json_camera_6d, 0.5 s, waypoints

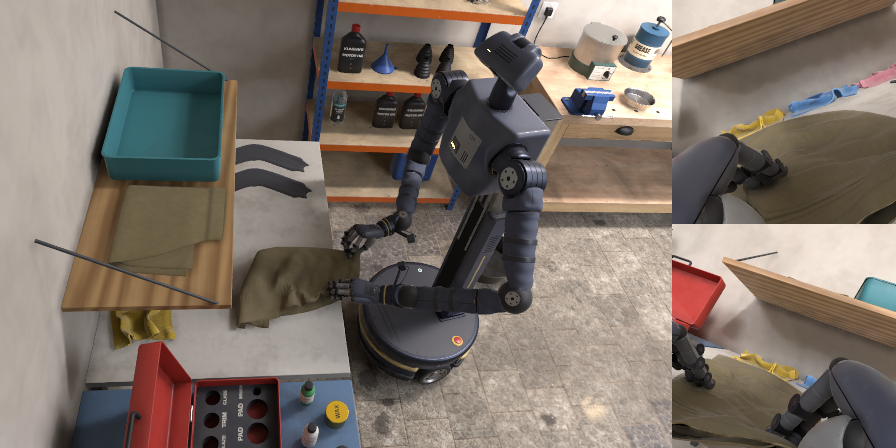R 49 102 1789, -63 77 9, -60 -41 -68, 1, tips 15 34 125, 22 50 126, 4 50 125, -12 47 122, -27 67 109. L 21 213 1724, -66 22 71, 73 39 56, 81, tips 15 1 125, 21 -95 127, 4 -96 125, -12 -98 122, -28 -99 105. Base. Camera 2204, 13 -67 -73
{"right": {"position": [0.049, 0.102, 1.789], "rotation": [0.485, 0.487, -0.727, -0.605, -0.414, -0.681], "gripper": 0.001, "thumb": [0.015, 0.034, 0.125], "index": [0.022, 0.050, 0.126], "middle": [0.004, 0.050, 0.125], "ring": [-0.012, 0.047, 0.122], "little": [-0.027, 0.067, 0.109]}, "left": {"position": [0.021, 0.213, 1.724], "rotation": [0.154, -0.893, 0.423, 0.733, 0.390, 0.557], "gripper": 0.081, "thumb": [0.015, 0.001, 0.125], "index": [0.021, -0.095, 0.127], "middle": [0.004, -0.096, 0.125], "ring": [-0.012, -0.098, 0.122], "little": [-0.028, -0.099, 0.105]}, "base": [0.000, 0.000, 0.000]}

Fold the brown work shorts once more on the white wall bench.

{"right": {"position": [0.049, 0.102, 1.789], "rotation": [0.485, 0.486, -0.727, -0.605, -0.413, -0.681], "gripper": 0.000, "thumb": [0.016, 0.052, 0.119], "index": [0.020, 0.039, 0.121], "middle": [0.004, 0.045, 0.123], "ring": [-0.012, 0.047, 0.122], "little": [-0.027, 0.067, 0.109]}, "left": {"position": [0.021, 0.213, 1.724], "rotation": [0.154, -0.893, 0.423, 0.733, 0.390, 0.557], "gripper": 0.074, "thumb": [0.015, -0.006, 0.125], "index": [0.021, -0.104, 0.125], "middle": [0.004, -0.086, 0.125], "ring": [-0.012, -0.091, 0.122], "little": [-0.028, -0.103, 0.104]}, "base": [0.000, 0.000, 0.000]}
